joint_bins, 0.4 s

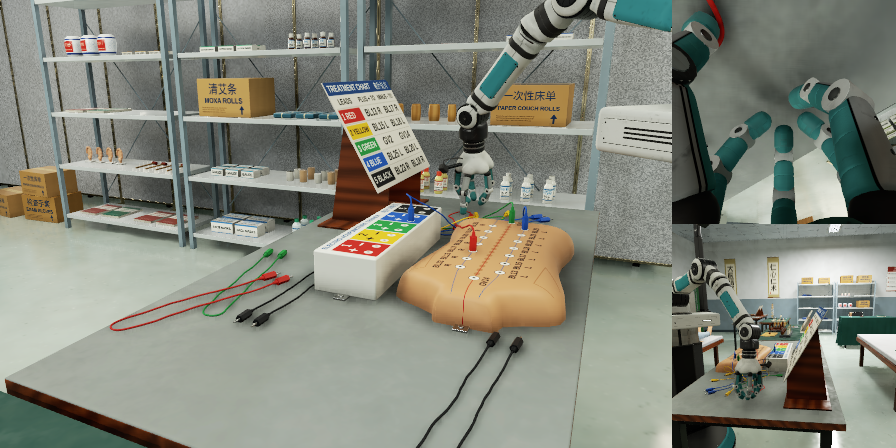R joints -13 65 73 -17 39 81, 714 100 30, 12 -17 -98, 56 -81 20, 67, tips 0 -83 147, 20 -7 146, 12 17 147, -12 17 147, -19 -6 147. Torso joints 767. Base. Camera -628 981 395, 91 -31 -27, -32 -95 -1

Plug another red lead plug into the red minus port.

128 132 120 129 132 126 98 128 133 128 128 128 128 128 128 128 128 128 128 128 128 128 128 128 128 128
